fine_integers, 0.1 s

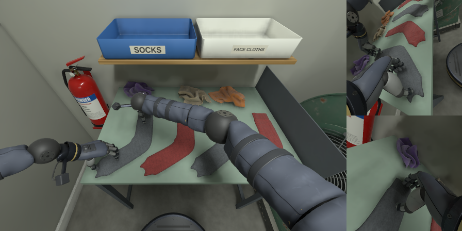R 626 155 832, 0 0 -100, 99 14 0, 61, tips 15 9 124, 21 85 126, 4 85 125, -12 86 122, -28 88 109. L 369 278 832, 0 0 -100, -58 82 0, 62, tips 15 -8 124, 21 -85 126, 4 -85 125, -12 -86 122, -27 -88 109. Base. Head 0 49. Camera 129 0 1400, 66 0 -75, 0 -100 0
62610,15524,83218,20606,23665,0,6123,1462,889,12408,2095,8485,12561,410,8538,12536,-1239,8593,12166,-2752,8751,10898,36888,27813,83208,9482,-29922,20,6210,1525,-829,12438,2099,-8536,12561,412,-8543,12538,-1240,-8622,12160,-2744,-8753,10898,0,0,0,-1,8491

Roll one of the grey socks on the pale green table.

62624,15491,82100,20606,23657,8,6136,1474,857,12409,2091,8503,12561,408,8498,12536,-1243,8599,12166,-2752,8755,10896,36840,27833,82021,9487,-29918,17,6251,1535,-808,12437,2095,-8611,12557,411,-8525,12535,-1245,-8623,12159,-2746,-8756,10896,-5,0,5,20,8461
